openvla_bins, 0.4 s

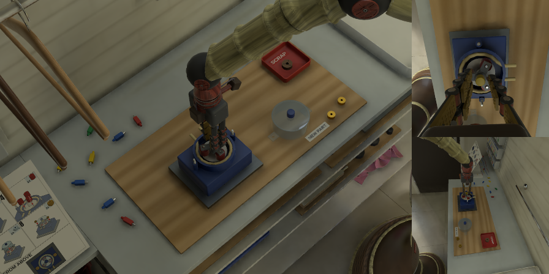R 17 4 1669, 7 54 84, -64 -62 45, 30. Camera 1563, -7 -54 -84

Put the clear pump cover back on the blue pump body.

131 115 114 128 128 128 66
